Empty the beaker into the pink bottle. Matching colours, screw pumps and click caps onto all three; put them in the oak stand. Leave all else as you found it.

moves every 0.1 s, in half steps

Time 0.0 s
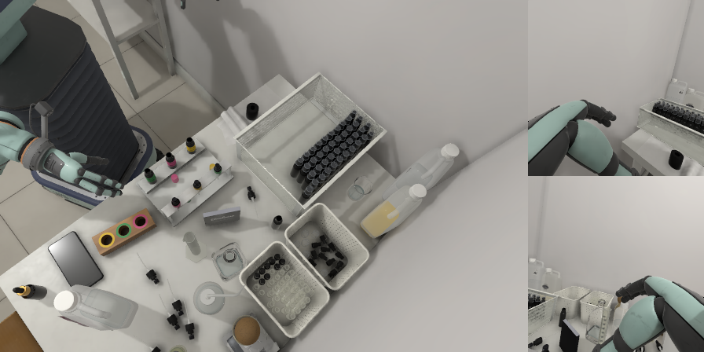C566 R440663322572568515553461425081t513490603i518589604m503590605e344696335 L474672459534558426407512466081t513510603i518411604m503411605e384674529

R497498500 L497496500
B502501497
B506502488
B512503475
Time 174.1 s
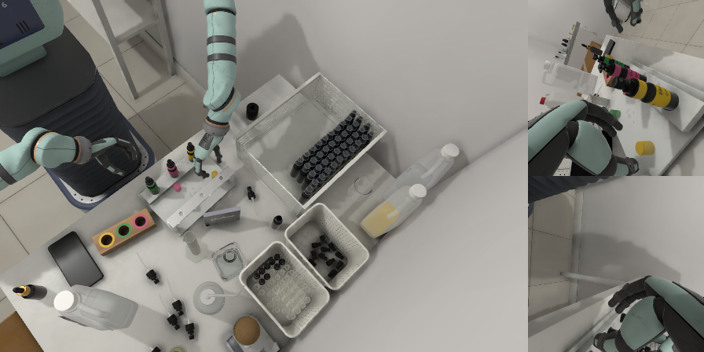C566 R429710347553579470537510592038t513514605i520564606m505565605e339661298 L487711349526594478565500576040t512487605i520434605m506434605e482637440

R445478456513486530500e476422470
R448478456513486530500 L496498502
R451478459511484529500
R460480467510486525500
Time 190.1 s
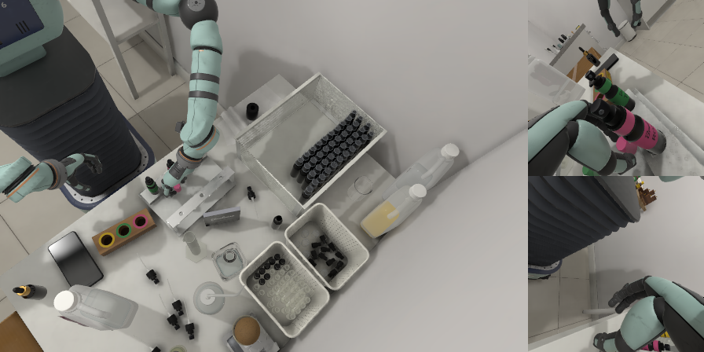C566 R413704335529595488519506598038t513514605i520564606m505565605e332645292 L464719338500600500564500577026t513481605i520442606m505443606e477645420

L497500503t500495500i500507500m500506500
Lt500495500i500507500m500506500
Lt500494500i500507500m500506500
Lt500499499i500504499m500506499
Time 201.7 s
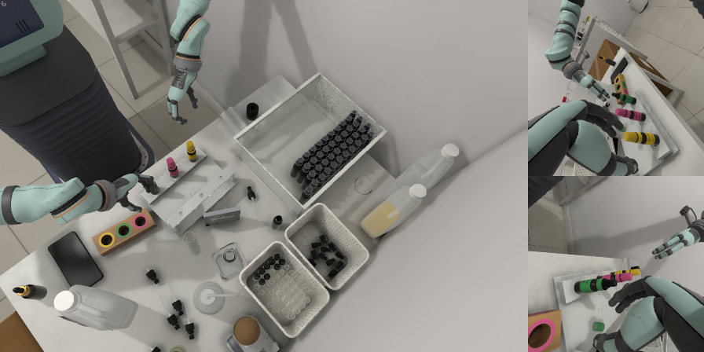C566 R449698320537591483539502592040t513513605i520565606m505566605e356647301 L472685376526595484551501586039t511486605i521435605m505434605e475616471

R578544530495516488500 Lt501500499i499500500m501501500
R567548531495512488500 Li499500501
R555546525497510489500
R535536512 L497496500499500499500
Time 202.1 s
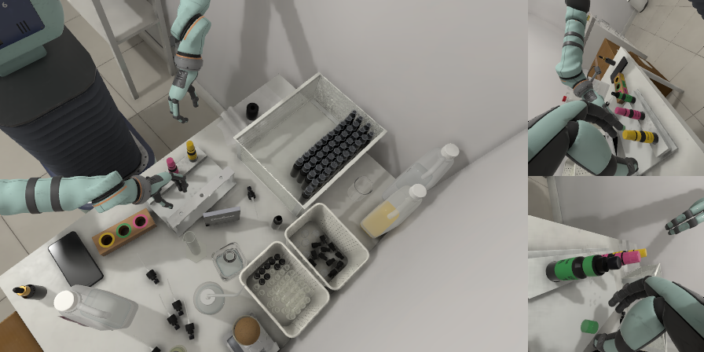C566 R466708326542588476548501588040t513513605i520565606m505566605e368655311 L472685377526595484550501586039t512486604i520435605m506435605e475616471

R516526501 L497496500i500501500
R504512498
hold
hold
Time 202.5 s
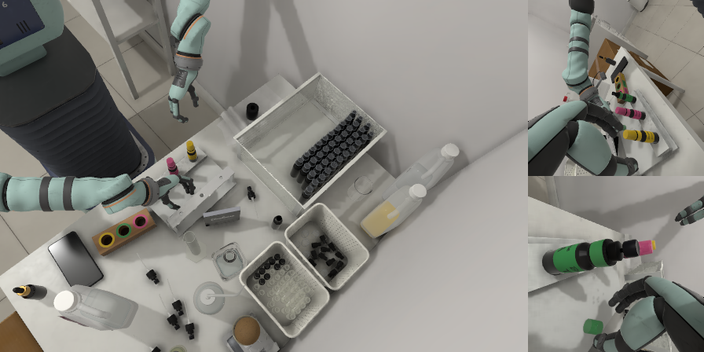C566 R470713326543587475550500587040t513513605i520565606m505566605e370658315 L472685377526595483550501586038t512486604i520435605m506435605e475616471

hold
hold
hold
hold
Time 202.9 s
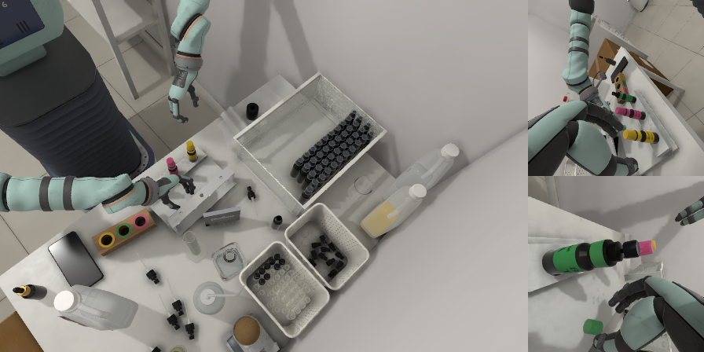C566 R470713327543587475550500587040t513513605i520565606m505566605e370658315 L472685377526595483550501586038t512486604i520435605m506435605e475616471

L496498499
hold
hold
R501504499t500501500i500498500m500499500
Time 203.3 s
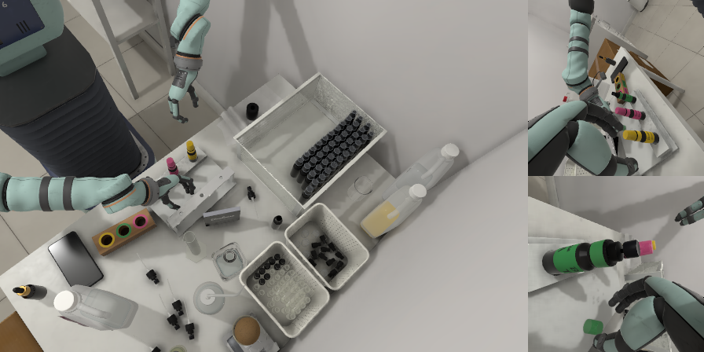C566 R470713326543587475550500587040t513513605i520565606m505566605e370658315 L472685377526595483550501586038t512486604i520435605m506435605e475616471

R504512496t500505500i500494500m500495500
R508520494i500494500
R510522492499502499500t500505500i500493500m500495500
R508520494t500504500i500493500m500495500
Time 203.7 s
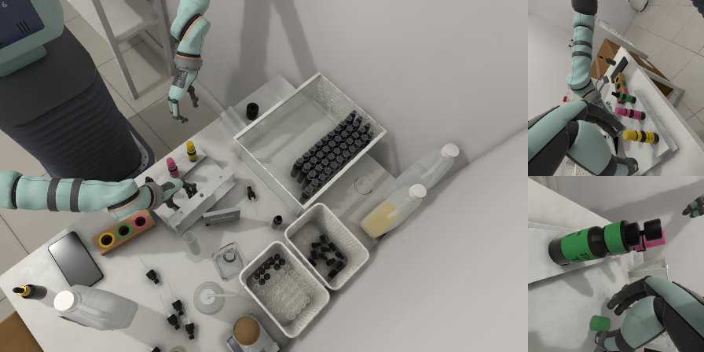C566 R472718325543587475550500587030t513518605i520559606m505561605e373661319 L472685377526595483550501586038t512486604i520435605m506435605e475616471

R505516494t500504500i500493500m500495500
Rt500504500i500493499m500495500
R497500500t500505500i500493499m500495500
Rt500505500i500494500m500495500
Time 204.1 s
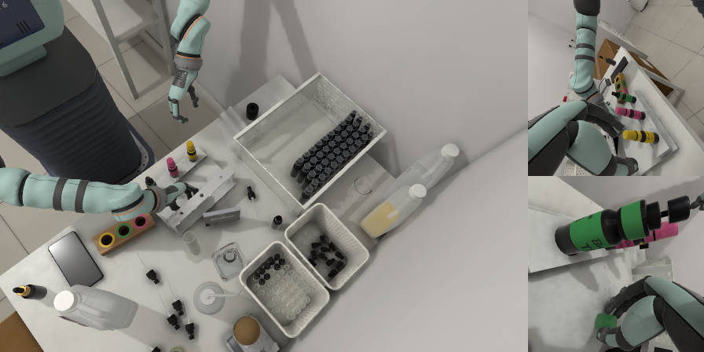C566 R474720324543586474550500586018t513522605i520550605m505555605e375662322 L472685377526595483550501586038t512486604i520435605m506435605e475616471

Rt500505500i500495500m500495500
Rt500499500i499501500m500495500
Rm500495500
Rt501506499i499496499m500500499
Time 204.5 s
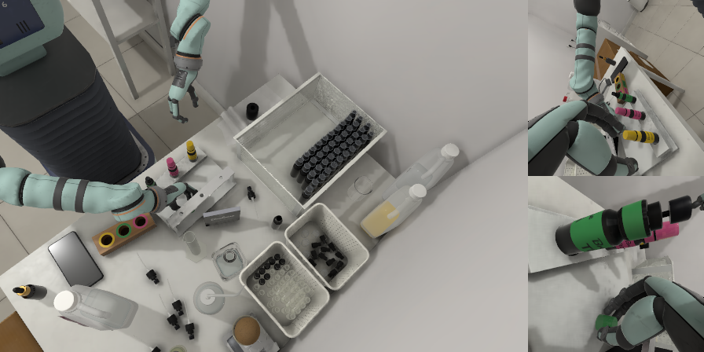C566 R474720324543586474550500586015t512522605i520549606m505550606e375662322 L472685377526595483550501586038t512486604i520435605m506435605e475616471

Rt501512498i499493499m500499499
R496494502t501510498i500495499m500500499
R490484505i499495499m500498499
R485470508t501509497i499495498m500496498
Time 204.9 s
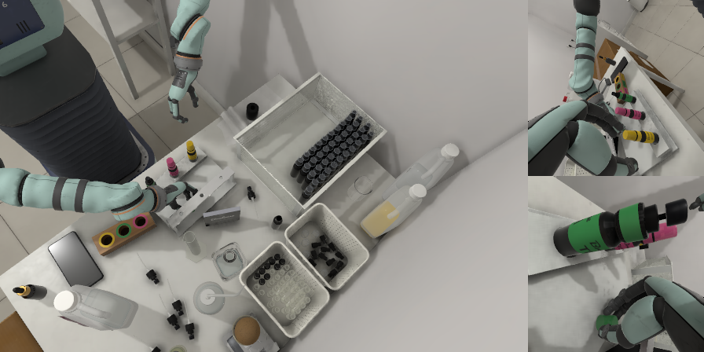C566 R473719325543586474550500586012t512525605i521548606m505552605e374662321 L472685377526595483550501586038t512486604i520435605m506435605e475616471

R474452511e475468459
R463438518500498500500i499494498e468456449
R452430521501490501500t501510497m500495498e461454448
R442426520501482501500t501511497i498494498
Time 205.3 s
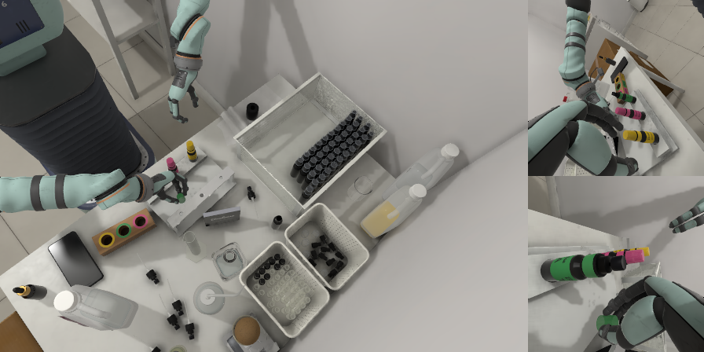C566 R466708328544586475548501588011t512525604i521547606m505551605e367653310 L472685377526595483550501586038t512486604i520435605m506435605e475616471

R435426522500478500500t502512497
R433430523500478500500
R435440525500478500500m499493497
R442452523501478501500t500509498m499492497
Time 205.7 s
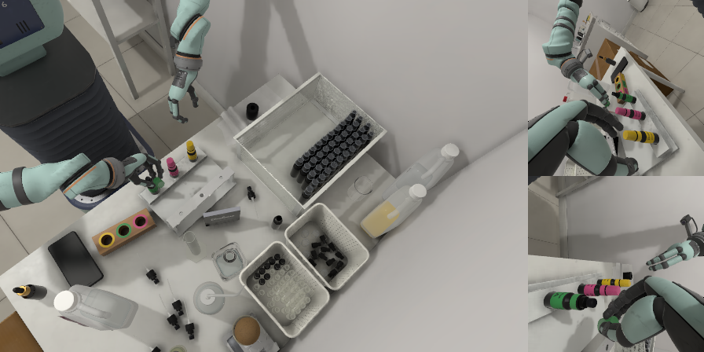C566 R452694333548586482534501594007t514528604i519543604m505552605e356645300 L472685377526595483550502586038t512486604i520435605m506435605e475616471

R463480515501484501500
R483506507i500499500
R493510502
hold
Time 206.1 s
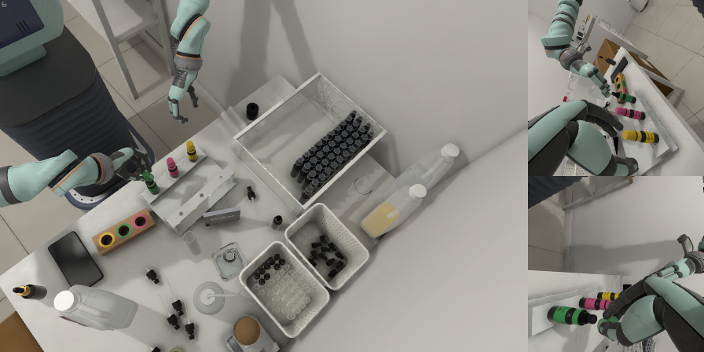C566 R448693335548586486527501596007t514528604i519543605m505552605e353646299 L472685377526595483550501586038t512486604i520435605m506435605e475616471

Rt499507498m500493497
Rt498505498i500501500m500494497
hold
R497496500503498508500
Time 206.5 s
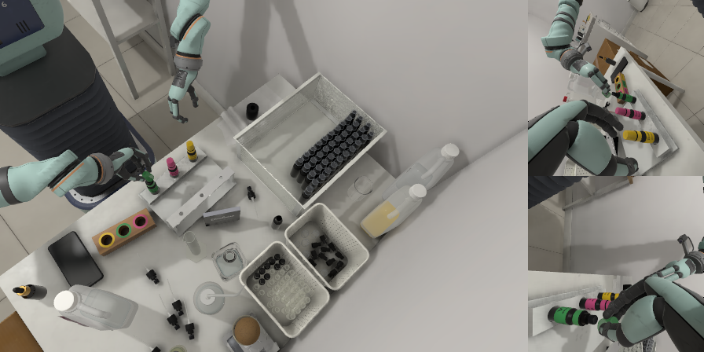C566 R447693335548586486527501596008t513527604i519544605m505551605e353646299 L472685377526595483550501586038t512486604i520435605m506435605e475616471

R500494500505498518500
R500494500505500524500
R499496501506502527500
R499496501506500529500
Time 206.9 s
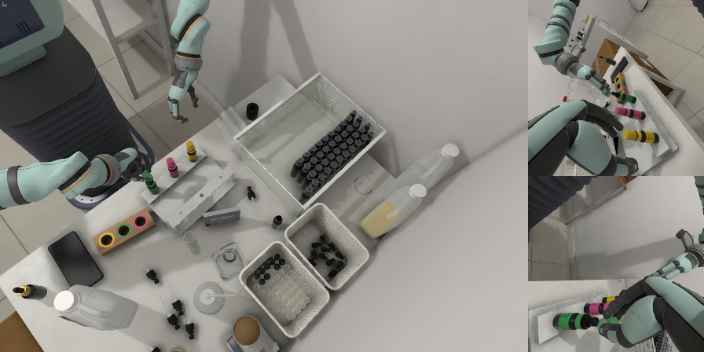C566 R447693335533594490527501596008t513527604i519544605m505551605e358643302 L472685377526595483550501586038t512486604i520435605m506435605e475616471

R499494501506500529500
R499494501506500527500
R497494500505500521500
R497496500503500511500
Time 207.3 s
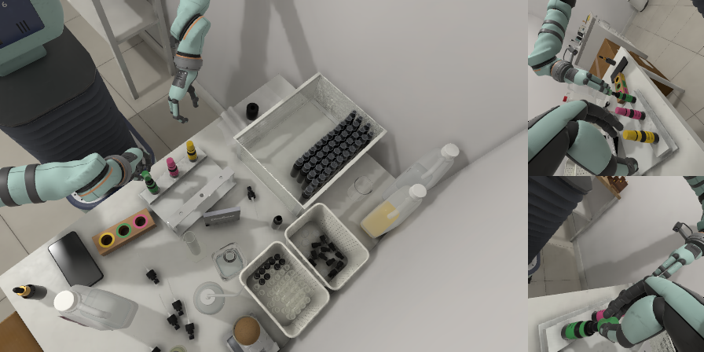C566 R447692335514599495526502597008t513527604i519544605m505551605e366641306 L472685377526595483550501586038t512486604i520435605m506435605e475616471

hold
hold
hold
hold
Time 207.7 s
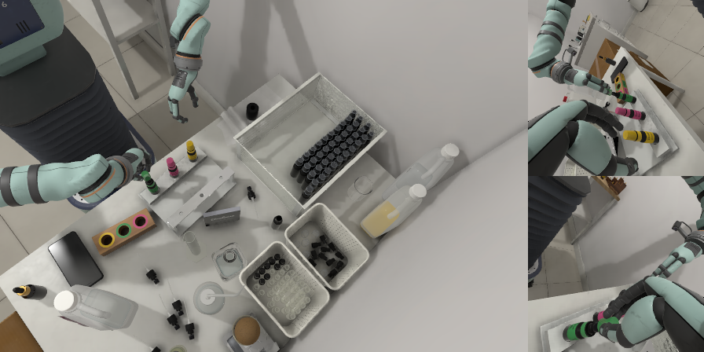C566 R447693335512599495526502597008t513527604i519544605m505551605e366641307 L472685377526595483550501586038t512486604i520435605m506435605e475616471

hold
R497498500
R497500500
hold
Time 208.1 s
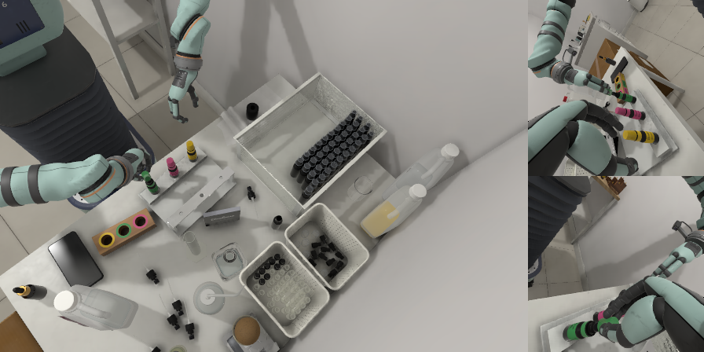C566 R447693335512599495526502597008t513527604i519544605m505551605e366641307 L472685377526595483550501586038t512486604i520435605m506435605e475616471

Rt498506498
hold
hold
R496502502t499504499i500499499m500496498
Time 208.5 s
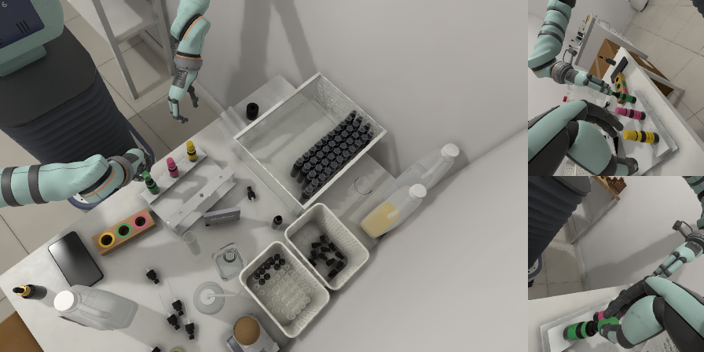C566 R447693335513599495526502597008t512527604i519544605m505551605e366641307 L472685377526595483550501586038t512486604i520435605m506435605e475616471

R496508502t499503500i500499500m500496499
R497510500
R497510500e503502503
R497510500t500504499
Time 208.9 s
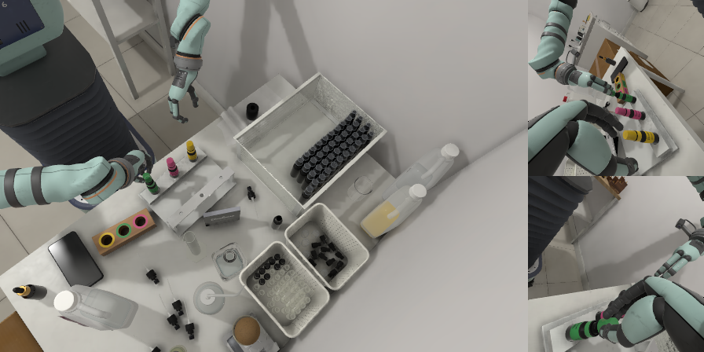C566 R447695336513599495526502597009t512526605i519543605m505551605e366642307 L472685377526595483550501586038t512486604i520435605m506435605e475616471

R497510500
R496510502
R496508499
R496504499
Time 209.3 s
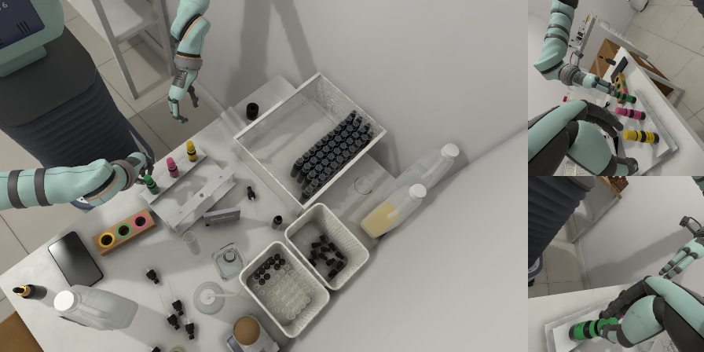C566 R447698335513599495526502597009t512526605i519543605m505551605e366643307 L472685377526595483550501586038t512486604i520435605m506435605e475616471

hold
hold
Rt500503499m500497499
Rt500501500m500499500
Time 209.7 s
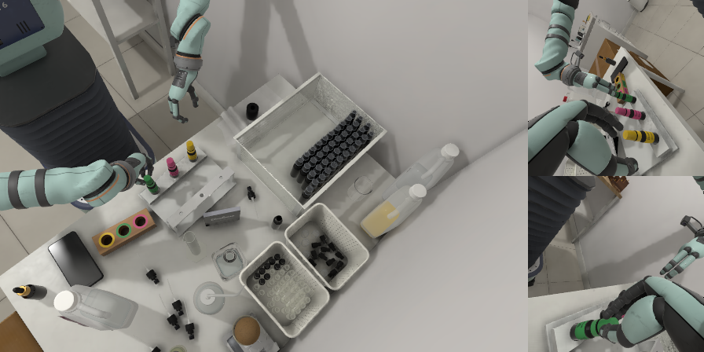C566 R447699335513599495526502597009t512526605i519543605m505551605e366643307 L472685377526595483550501586038t512486604i520435605m506435605e475616471

Rt500499500i500501500m500501500
Rt500499500i500502500m500501500
Rt500498500i500503500m500502500
Rt500497500i500503500m500503500
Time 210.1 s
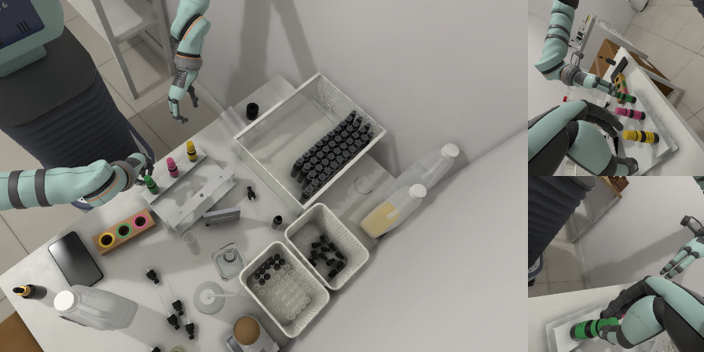C566 R447699335513599495526502597012t512524605i519545605m505553606e366643307 L472685377526595483550501586038t512486604i520435605m506435605e475616471

Rt500495500i500508501m500506500
Rt501495500i500512501m500506500
Rt501497500m500503500
Rt501499500i501507500
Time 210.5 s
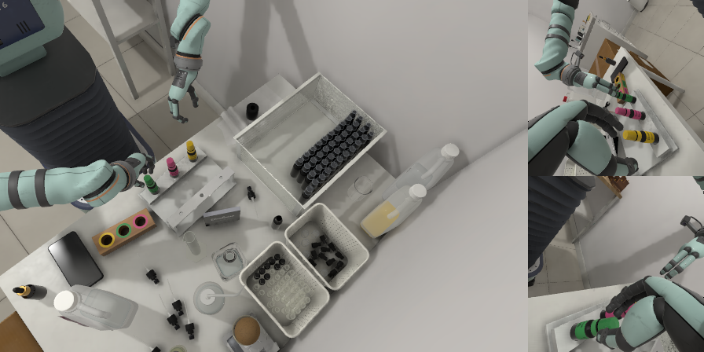C566 R447699335513599495526502597024t512520605i519554606m505559606e366643307 L472685377526595483550501586038t512486604i520435605m506435605e475616471

hold
hold
Rt500501500
hold
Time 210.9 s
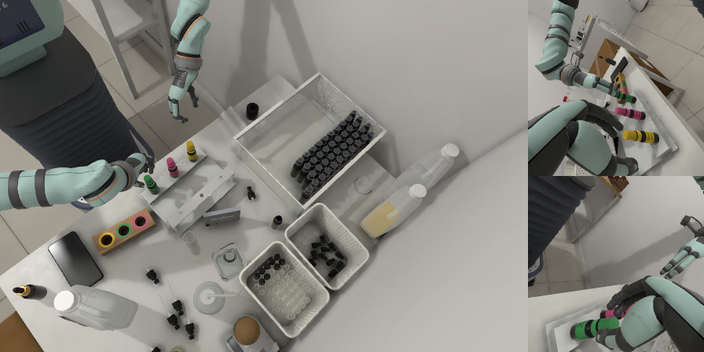C566 R447699335513599495526502597027t513519605i520559605m505559606e366643307 L472685377526595483550501586038t512486604i520435605m506435605e475616471

R497496500
R499484501500500503500
R500472500503500508500
R506472497508500515500
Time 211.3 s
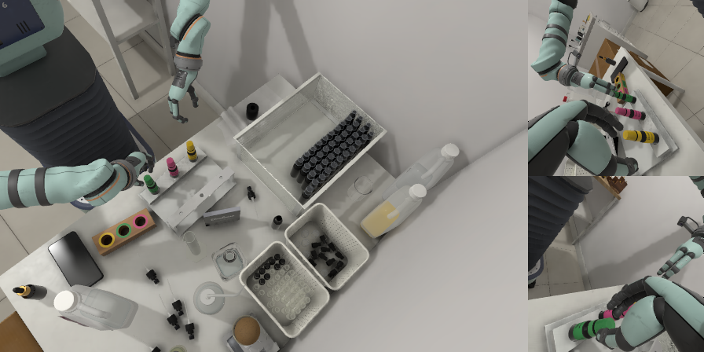C566 R447696335510599496526502597026t513520605i520559605m505559606e368642308 L472685377526595483550501586038t512486604i520435605m506435605e475616471

R510480498508500521500e542506540
R507490498
R500496500502500504500
hold
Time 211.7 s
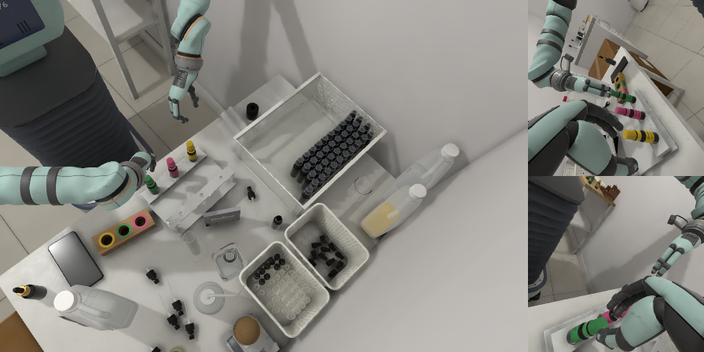C566 R449694335500600500526500597026t513520605i520559605m505559606e373642313 L472685377526595483550502586038t512486604i520435605m506435605e475616471

hold
hold
hold
Rt500506500i500495500m500494500
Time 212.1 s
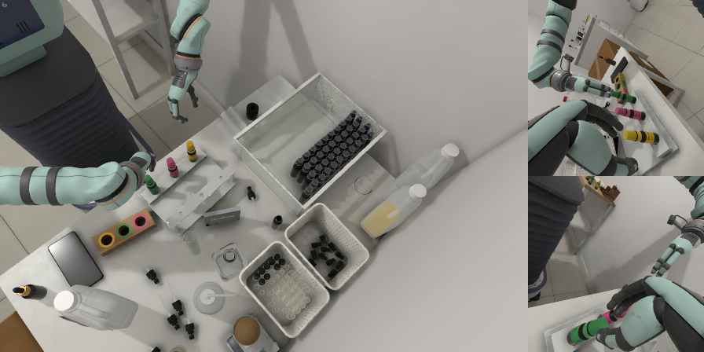C566 R449694335500600500526500597026t513520605i520559605m505559606e373642313 L472685377526595483550501586038t512486604i520435605m506435605e475616471

hold
Rt500506500i500494500m500494500e502510504
Rt500506500i500494500m500494500
Rt500506500i500494500m500494500
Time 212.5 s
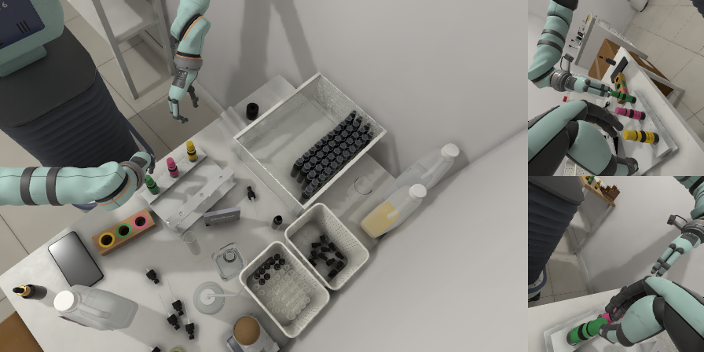C566 R449694335500600500526500597012t513527605i520552606m505552606e373643313 L472685377526595483550501586038t512486604i520435605m506435605e475616471

Rt500506500i500494500m500494500
Rt500506500i500494500m500494500
Rt500506500i500494500m500494500
Rt500506498i499496499m500496498
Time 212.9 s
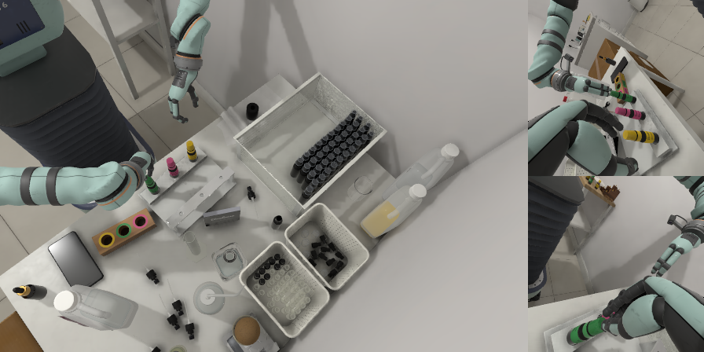C566 R449694335500600500526500597000t513534605i521545606m505544606e373643313 L472685377526595483550501586038t512486604i520435605m506435605e475616471

Rt502521491i497489495m499490494
Rt504531483i495484492m498485491
Rt504527485i496486493
R496498502t502517492i497490496m499491496
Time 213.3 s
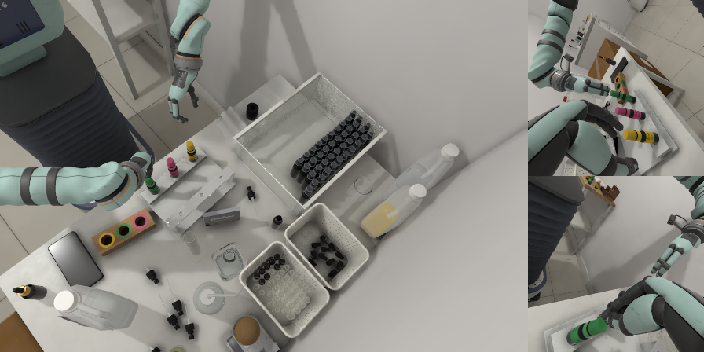C566 R449694335500600500526500597000t513542603i520541604m505541604e373643313 L472685377526595483550501586038t512486604i520435605m506435605e475616471

R496500502t500507497i498496499m499495498
R496502499t499499500i499500500m499500500
R497502500t498498500i500499500m498501501
R496504502t499499499m499501500
